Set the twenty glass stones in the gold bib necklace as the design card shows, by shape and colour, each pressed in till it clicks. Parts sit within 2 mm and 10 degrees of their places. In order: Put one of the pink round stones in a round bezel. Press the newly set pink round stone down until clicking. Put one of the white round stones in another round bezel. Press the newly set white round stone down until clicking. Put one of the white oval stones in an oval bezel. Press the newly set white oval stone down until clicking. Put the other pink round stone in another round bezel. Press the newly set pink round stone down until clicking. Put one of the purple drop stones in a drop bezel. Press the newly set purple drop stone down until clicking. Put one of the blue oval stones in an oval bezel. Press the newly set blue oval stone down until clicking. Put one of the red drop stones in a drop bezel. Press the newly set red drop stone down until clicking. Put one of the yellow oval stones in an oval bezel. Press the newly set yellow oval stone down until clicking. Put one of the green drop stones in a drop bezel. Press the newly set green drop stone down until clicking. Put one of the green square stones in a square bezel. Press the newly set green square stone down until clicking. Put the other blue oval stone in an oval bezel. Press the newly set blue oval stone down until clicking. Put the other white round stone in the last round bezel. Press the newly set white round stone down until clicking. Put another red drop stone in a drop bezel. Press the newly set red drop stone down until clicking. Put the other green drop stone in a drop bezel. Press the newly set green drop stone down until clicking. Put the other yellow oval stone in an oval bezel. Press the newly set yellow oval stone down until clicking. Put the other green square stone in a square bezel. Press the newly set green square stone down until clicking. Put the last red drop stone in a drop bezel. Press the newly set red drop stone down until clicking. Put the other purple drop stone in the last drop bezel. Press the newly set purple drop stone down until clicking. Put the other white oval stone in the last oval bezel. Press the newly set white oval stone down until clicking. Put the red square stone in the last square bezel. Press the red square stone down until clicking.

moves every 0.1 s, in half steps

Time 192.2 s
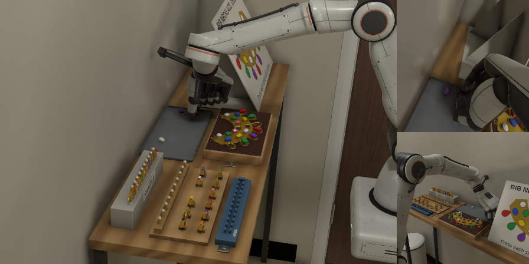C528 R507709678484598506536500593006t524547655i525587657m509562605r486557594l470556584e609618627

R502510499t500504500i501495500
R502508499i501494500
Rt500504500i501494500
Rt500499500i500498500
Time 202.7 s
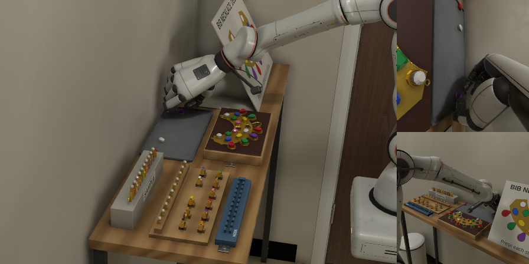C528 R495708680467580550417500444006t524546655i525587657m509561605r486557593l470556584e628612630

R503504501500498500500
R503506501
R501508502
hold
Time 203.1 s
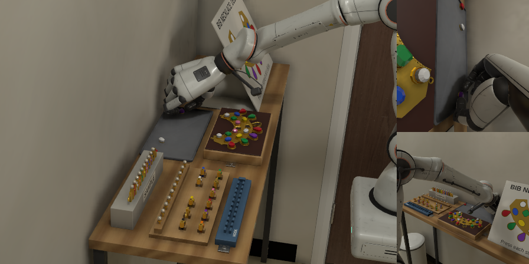C528 R495709681466580550417500444006t524546655i525587657m509561605r486557593l470556584e627612631

R502502499
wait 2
Rt500503500i500496500
Rt500504500i500495500
Ri501495500
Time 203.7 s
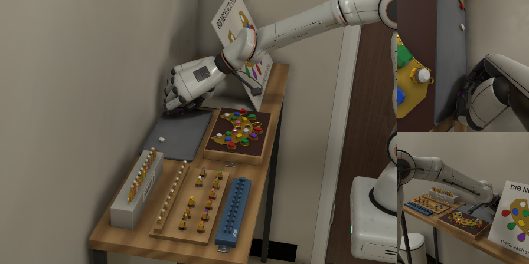C528 R495709681466580550417500444003t524549655i525585657m509561605r486557593l470556584e627612631

Rt500504500i501494500
Ri501494500
Rt500499500i500498500
Rt501501498i500498498m500500499r500500499l501500499
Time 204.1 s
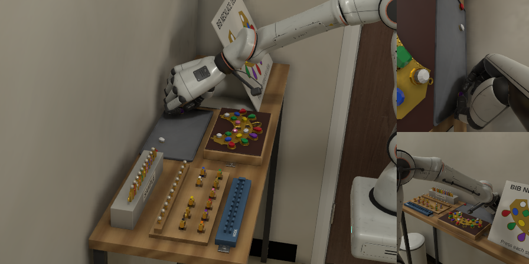C528 R495709681466580550417500444000t524550656i526582658m509561605r486557593l470556584e627612631

Rt501502498i500497498m500500496r500500496l501500496
Rt501504498i501496498m500500495
Rm500500495r500500496l501500496
Rm500500495r500500496l500501496
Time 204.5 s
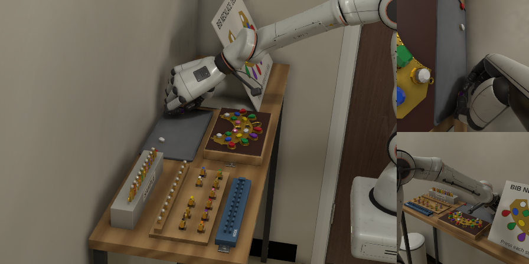C528 R495709681466580550417500444000t524550654i526581656m509562600r486557589l470556581e627612631

Ri500497499m500500496r500501496
Rm500500496l500501497
R502500499m500501497r499502498l500501498
R501498497
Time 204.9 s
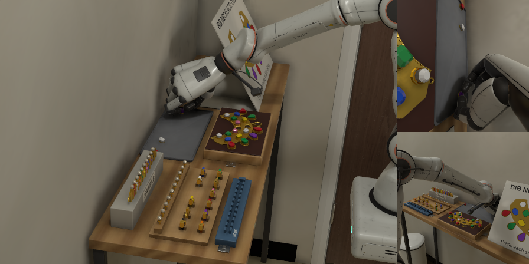C528 R495709681466580550417500444000t524550655i526581656m509562595r486558585l470557577e627612631

R502496495500502500500
R504496490501510502500t501502499i500498499r500501499
R506498487501516502500m500500501r500501500l501500501
R506498489500516500500r500500501
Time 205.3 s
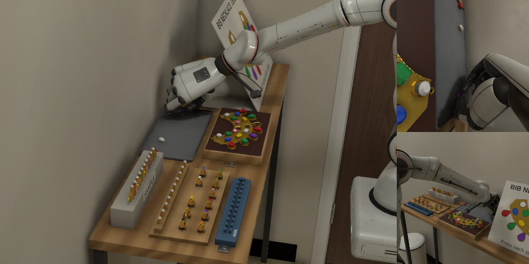C528 R496709679470580552414500450000t524551654i526581656m509563594r486559584l469558576e629612629

R507498491500514500500m500500502
R505498491502512499500
R504498490502512499500t500502499
R504498490501512502500t500503499
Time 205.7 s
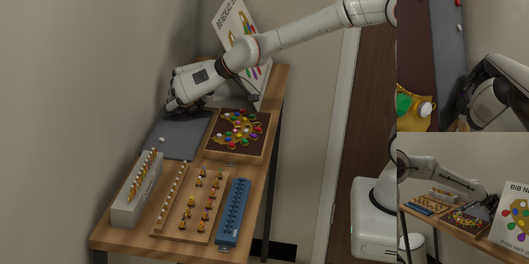C528 R497709677476580555409501459000t524551654i526581656m509562596r486559585l470558577e630611628

R504498490500510500500i500497499m500500499r500500499
R505498491500510500500l500500499
R505498491500512500500
R506500489500514500500i500498499
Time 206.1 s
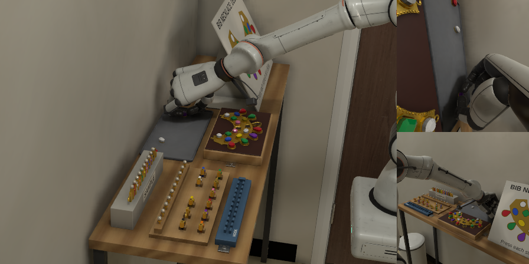C528 R499709675480580557406501467000t524551654i526581657m509562595r486559585l469558576e631611626

R504500490500514500500l501500501
R504500490500514500500
R505498491500514500500t501503499i500497499l501500500
R506498489500514500500
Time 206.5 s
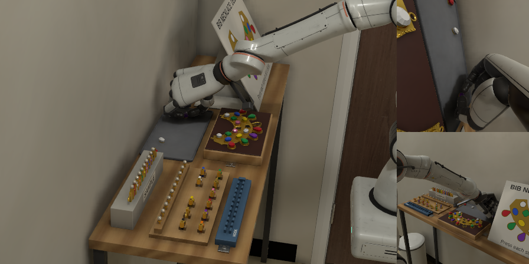C528 R500709673487580558403500477000t524551655i526581657m509562595r486559585l470558577e631611625

R505498491500514500500m500500499r500500499l500500499
R504498490500514500500
R506500489500518500500
R506500489501516502500
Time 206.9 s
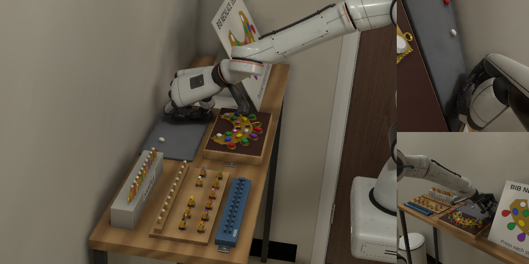C528 R501709671494580559401500489000t524551655i526581657m509562594r486559584l469558576e630611624

R504502494
R504502499502502499500
hold
hold
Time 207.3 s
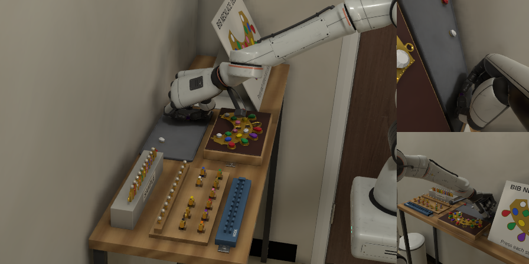C528 R501709670496580560400500493000t524551655i526581657m509562594r486559584l469558576e630611624

Rt501502499
Rt500501500i500499500
Rt500499500i500501500
hold
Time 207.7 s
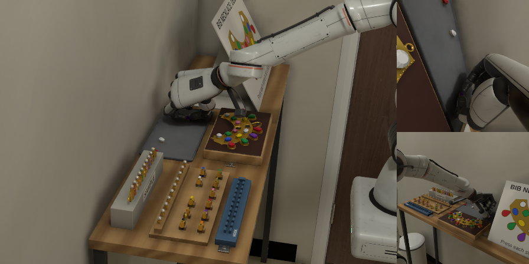C528 R501709670496580560400500493000t524550655i526581657m509562594r486559584l469558576e630611624

Rt500498500i500503500
R500500500t500497500i500503500
R500500500t500495500i499507500m500500501r500500501l500500501
Ri499507501m500498504r500499503l501498503
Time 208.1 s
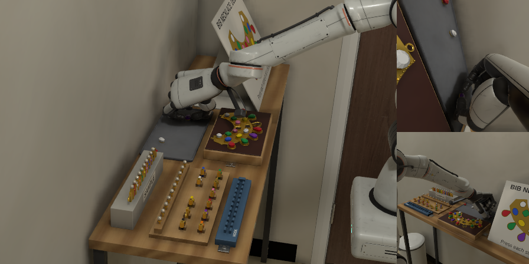C528 R501709670496580560400500493006t524546655i525586656m509562595r486559584l469557576e629611624

Ri499507501m500500508r500500505l501497504
Ri499504500m500500508r499500505l501498504
Rm500501506r499501505l501499503
R501498502496506500500t501501500r500500503l500500503
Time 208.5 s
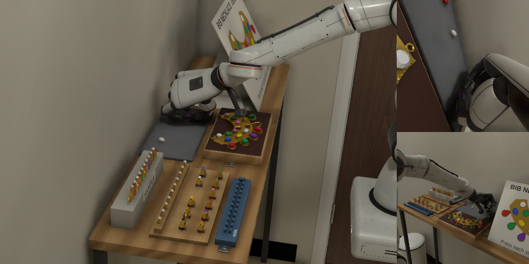C528 R501709670496580560400500493010t524545655i524591656m509562604r486559591l470555582e629611624

R501498502489512500500i500501500m499500502r500499504l500501504
R499498503481524501500t501503499i501497499m499500500r500499501l500501501
R499496503472534500500t501503499m500500496r500500497l501501497
R500496504467542503500
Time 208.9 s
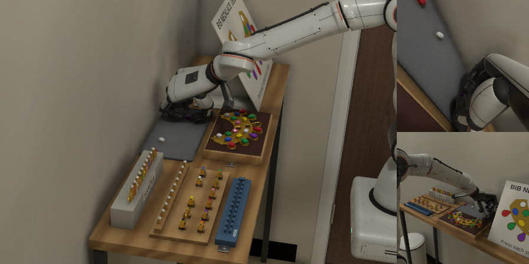C528 R502710670506589545401500514006t525547654i525589656m509562602r486558591l470556582e626612625

R500496504463548509500m500500495r500500496l501501496
R500496504462548513500t499497501i499501501m500500504r500499504l500499504
R502496506463548515500t500499500i500499500m500500503r500499503l500500503
R504498505467544515500t500498501i500499501r500500503
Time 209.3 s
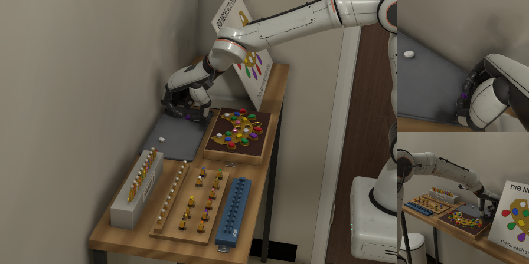C528 R502710669508599514413500549007t525546654i525589656m509561603r486557592l470556583e624613626

R505498502473540518500t500499500m500500503r500500502l500500501
R505498502480530515500
R503498501489518509500
hold
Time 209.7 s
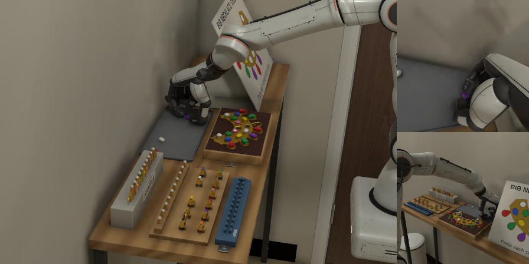C528 R502710668500600500424500565008t525545654i525588657m509561606r486557594l469555584e625612627

R503498501500502500500
hold
hold
R502494506
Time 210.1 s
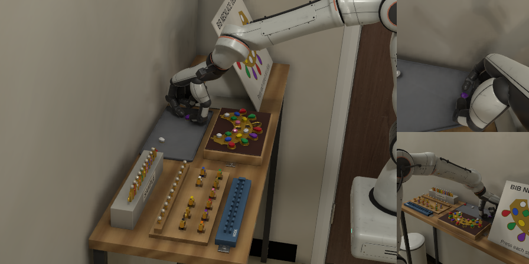C528 R502710668500600500425500566008t525545654i525588657m509561606r486557594l469555584e625612627

R503490512
R502492510
hold
hold
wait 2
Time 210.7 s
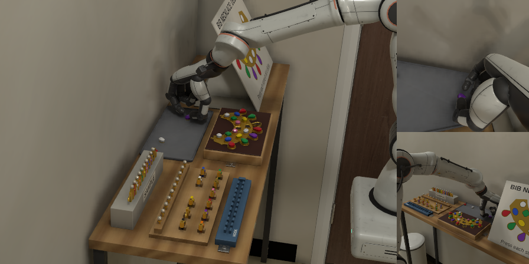C528 R502709670500600500425500566008t525545654i525588657m509561606r486557594l469555584e625612627

hold
R502498499
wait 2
R503504501t500502500i500497500
R503508501t500505500i500495500
Ri500495500
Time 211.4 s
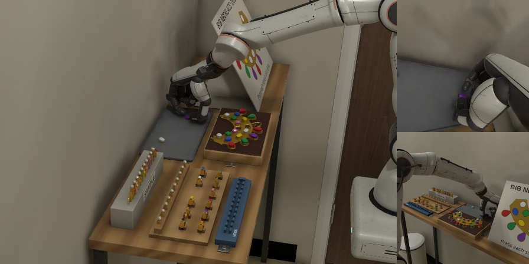C528 R502710670500600500425500566005t525547654i525586657m509561606r486557594l469555584e625612627

R502500499i501495500
Rt500502501i501495500
Rt500502500i501495499
Rt500499500i500499499m500501500
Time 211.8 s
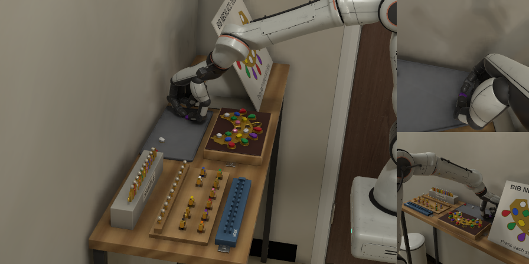C528 R502710670500600500425500566000t525550655i526581657m509561606r486557594l469555584e625612627

Rt500501498i500498498m500500497r500501497l501501498
Rm500499495r500500496l501501496
Rt500503499i500497499m500499495r500500496
Rm500500495r500500496l501501496
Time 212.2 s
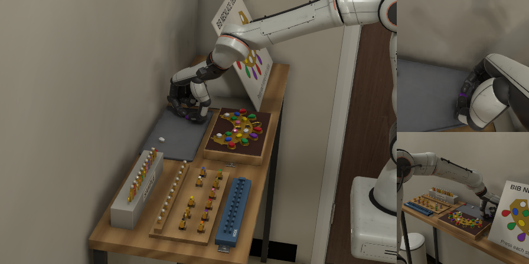C528 R502710670500600500425500566000t525550654i526581656m509561601r486557590l470556581e625612627

Rm500500495r500500496l500501497
R504498500t500502499r500501496l500501497
R508490499500492500500m500501498
R515480494500484500500r499501499
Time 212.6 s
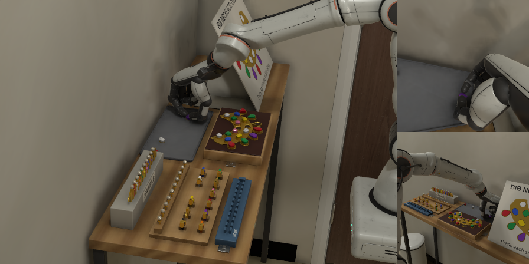C528 R503710670500600500423500564000t524550654i526580657m509561596r486558586l470557577e626612627

R524470490498472501500i500498499
R532462489498462501500
R537464490500458500500
R536472488500458500500
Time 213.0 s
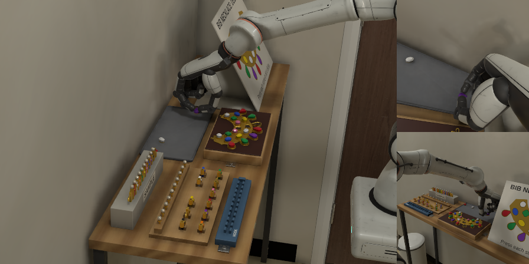C528 R509703667500600501409500541000t524550654i526580657m509562596r486558586l469558577e635610626

R535476486498458501500t500503499i500497499
R534478488497458499500m500500499r500501499
R536482488497456499500
R539490484497454499500r500501498l501500499
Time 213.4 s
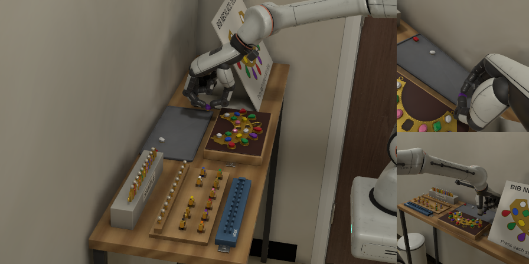C528 R516698664500600501400500509000t524550654i526580657m509562595r486558585l469558577e641610624

R541496484497452499500m500501499
R539498484497452497500
R543496483497446497500
R550496480495438498500
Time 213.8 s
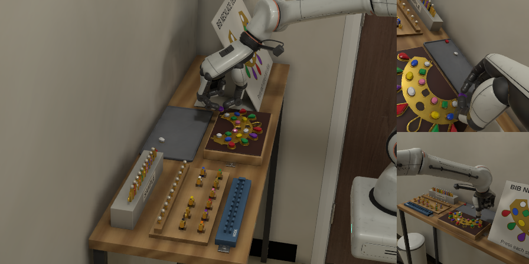C528 R525698660500600502404500471000t524550654i526580657m509563594r486559584l470558576e643610624

R556498478495432498500
R561500475497426497500
R565500474498422494500
R563500475498422494500
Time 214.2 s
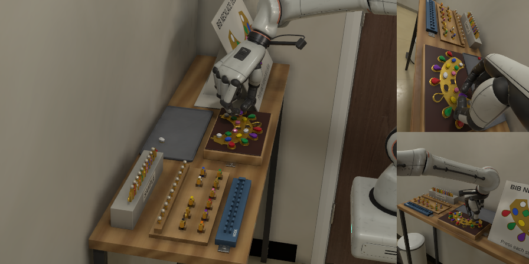C528 R538697654498600502435500424000t524550654i526580657m509563594r486559584l470558576e640610626

R558500477496430495500
R545506484495446493500
R532512489497462493500
R519516493498478494500
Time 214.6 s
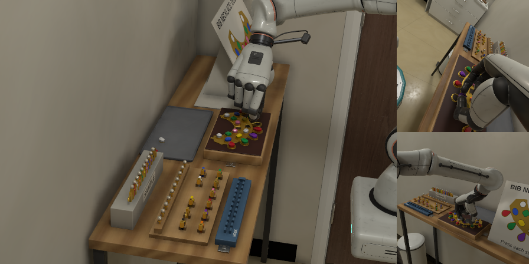C528 R548699650498600501471500404000t524550654i526580657m509563594r486559584l470558576e637610628

R509514496498490494500
R504508499
Rm500500501
Rr500500501l500500501
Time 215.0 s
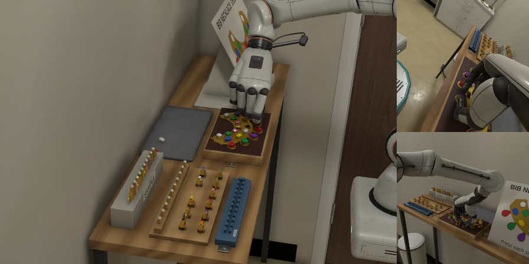C528 R549701650500600500476500403000t524550654i526580657m509563594r486559584l470558576e635610629

Rm500499502
hold
R499502503
R498504505
R500504504
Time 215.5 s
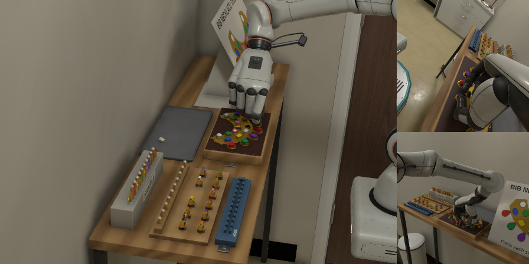C528 R548701650500600500476500403000t524550654i526580657m509562596r486559585l469558577e634611630

R501504502
hold
R503502501
hold
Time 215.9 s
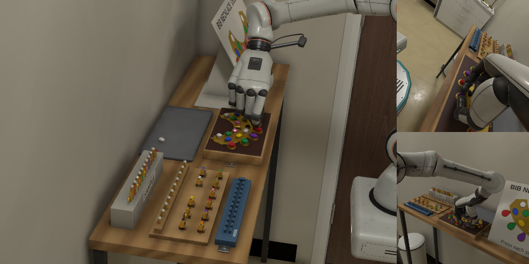C528 R548702650500600500476500403000t524550654i526580657m509562596r486559585l469558577e634611630

hold
Rt501502499i501498499r500500501
Rt500501500i500499500r500500501
Rt500499500i500501500r500500499
Rt500498500r500500499
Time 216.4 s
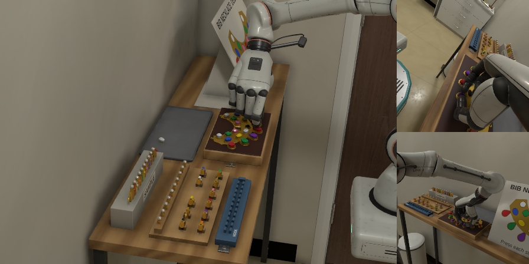C528 R548702650500600500476500403000t524550654i526581657m509562596r486558586l469558577e634611630

Rt500497500i500502500
Rt500497500i499503500
Rt500497500i499505500m500500501r500500501l500500501
Rt500499500m500500503r500500503l500500502
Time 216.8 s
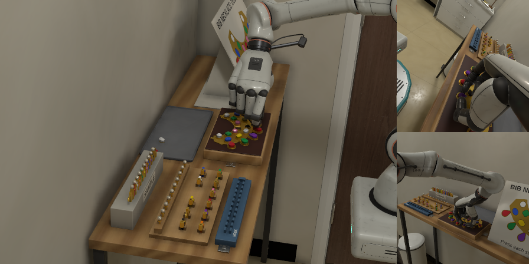C528 R548702651500600500476500403005t524547654i525584657m509562596r486558585l469558577e634611630

Rr500498504l500500504
Rm499500503r500498505l500500502
Rm499500503r500498504l500500502
R500492500m500500503r500500503l501500502
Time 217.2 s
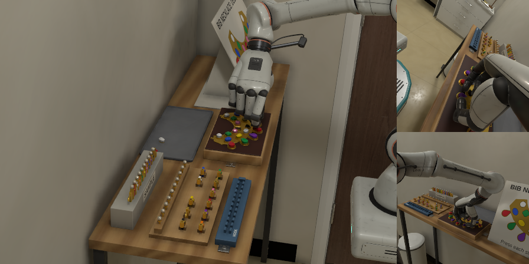C528 R548702651500600500476500403006t524547654i525587657m509562600r486556591l469557580e634611630

R499486498m500500503r500501502
R500486494494500502500m500500503r500501502l501499502
R499488487488500503500m500500503
R496496484484500504500l500499501
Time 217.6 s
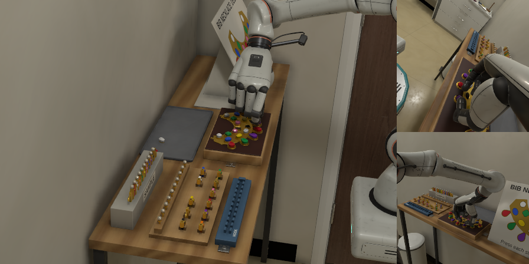C528 R548700649499600496476495403006t524547654i525587657m509561604r486557593l470557583e634611630

R496500484484500504500m500501502l500499501
R499508492490500502500
R500512496l501499501
R501514497
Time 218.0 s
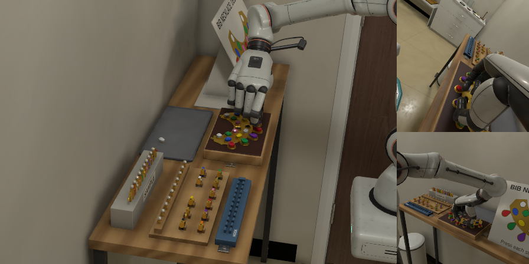C528 R547701646497599488476488404006t524547653i525587657m509562605r486557594l470556584e633611631

R502518499
R502520499t500499502
R501522497t500498504
hold
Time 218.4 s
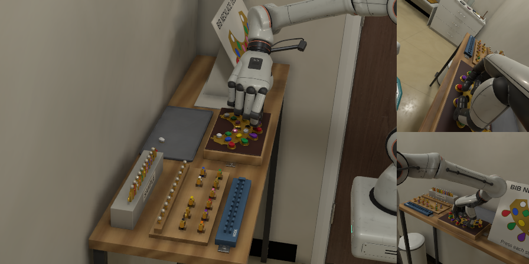C528 R547702647497599489476488404004t524549651i525587657m509562605r486557594l470555584e633611631

Rt500496505
Rt500496506
Rt500495507
R501518497
R501508497t500494507
R500496496500500500500t500493507
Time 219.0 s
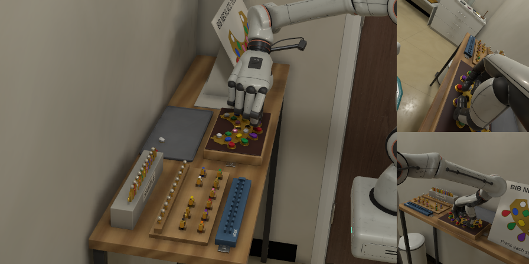C528 R547701647497599489476488404004t524549654i525587657m509562605r486557594l470555584e633611631

R491490493511500500500t500493506
R475488491522502502500t500494504
R448486484522506511500t500496501
R425484480513508523500t500502497
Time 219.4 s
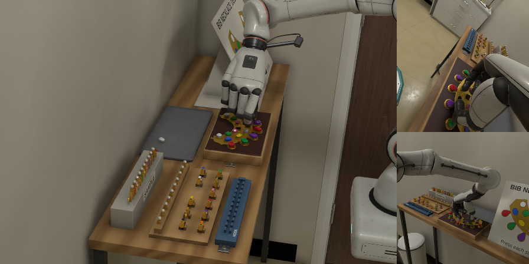C528 R541699645495600501474500403011t524542660i525587657m509562605r486557594l470555584e635611628

R405490478508510531500t500504496
R392496477509510537500t500504496
R386498475511512539500
R385498471511512539500
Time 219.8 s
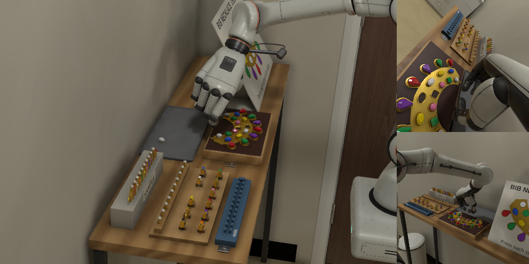C528 R516698641474596510466501406007t525546655i525587657m509562605r486557594l470555584e632611628

R387500470514510540500
R388504474514510540500
R407514477512510534500
R423526481509508529500
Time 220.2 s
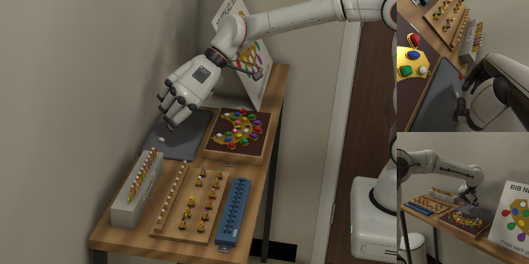C528 R491699636454586522458501409007t525546655i525587657m509562605r486557594l470555584e626612627

R452532489506504521500
R478534494503502514500
R493528499
R500518500
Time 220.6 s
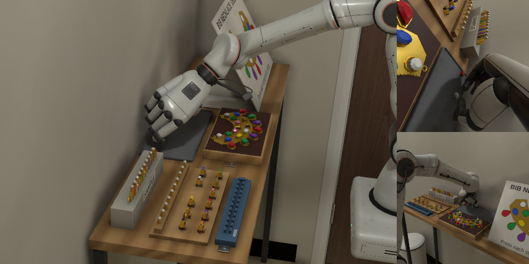C528 R483706634447581527456501410007t525546655i525587657m509562605r486557594l470555584e622613627

R503508501
hold
hold
hold
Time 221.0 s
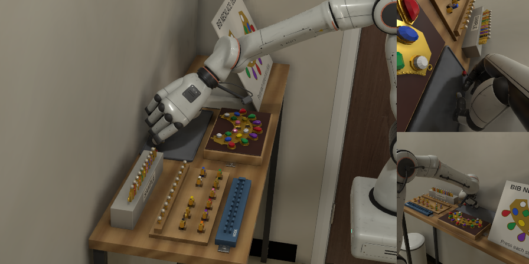C528 R483708634446580526456500410007t525546655i525587657m509562605r486557594l470555584e621613627

R501506502t500501500i501497500
R500510504t500504500i501494500
R500508504500502500500
Rt500504500i501494500
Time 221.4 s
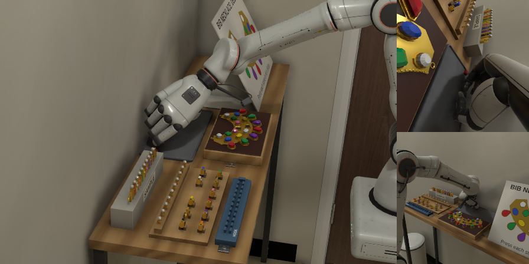C528 R483709635446580527455500411002t525549655i526582657m509562605r486557594l470555584e621614628

Rt500503500i501495500
Rt500503500i501494500
Rt500500499i500498499
Rt500502498i500497498m500500496r500501497l500501497
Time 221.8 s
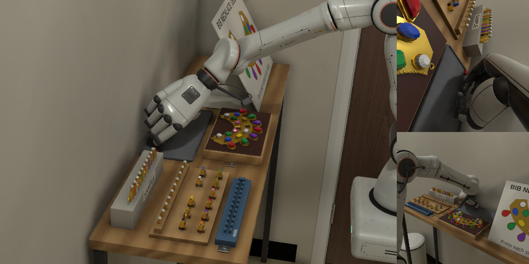C528 R483709635446580527455500411000t524551655i526579658m509562605r486557594l470555584e621614628

Rm500499495r500500496
R503502501t500504499i500496499r500500496l501500496
Rt501504499m500500495r499500496l501501496
R504498499m500500495r499500496
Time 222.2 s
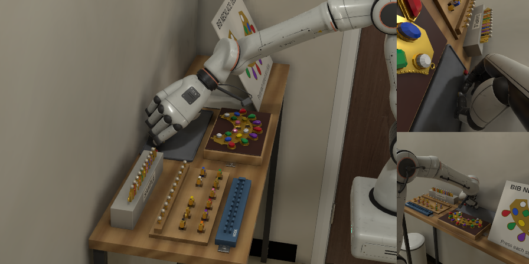C528 R483709635446580527455500411000t524551655i526579657m509561600r486557589l470556580e621614628

R505496496r500501496l500501497
R507496495501506502500t501503499m500501497r500501497l500501498
R509498494501516502500i500498499m500501499r500502498l500500499
R515498494500528500500r499501500
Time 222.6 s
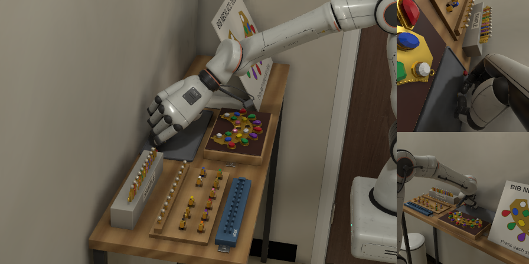C528 R484709634448580530450500413000t524551655i526578657m509563595r486558585l470558577e623613626

R519498494500538500500m500500501
R519498494501534502500r500500501l501500501
R513498495501522502500
R510500498502516499500t501504498i501497498l501500500
